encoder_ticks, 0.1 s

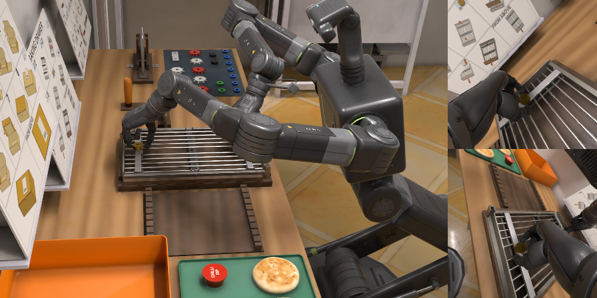R joints 128 32 -92 135 78 -65 64, 369 2 882, 0 -1 -100, 69 72 -1, 19, tips 14 23 124, 15 70 125, 7 44 71, -9 40 61, -21 39 56. L joints 119 15 -98 74 76 -66 53, 669 4 884, 0 0 -100, -98 19 0, 20, tips 16 -23 124, 15 -71 125, 7 -43 71, -9 -40 63, -21 -39 57. Torso joints 131. Base. Camera 639 1454 1803, -12 -83 -54, -99 11 5
3500,2414,997,3584,2937,1310,2781,19,14,23,124,15,70,125,7,44,71,-9,40,61,-21,39,56,3404,2213,937,2889,2912,1294,2656,20,16,-23,124,15,-71,125,7,-43,71,-9,-40,63,-21,-39,57,131,0,0,2048

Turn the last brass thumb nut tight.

3440,2465,1024,3528,3078,1409,2391,20,15,22,124,15,72,125,6,44,73,-10,40,63,-20,38,58,3421,2142,910,2847,2867,1158,2917,20,16,-22,124,15,-71,125,7,-43,73,-10,-40,65,-22,-40,59,131,0,0,2048
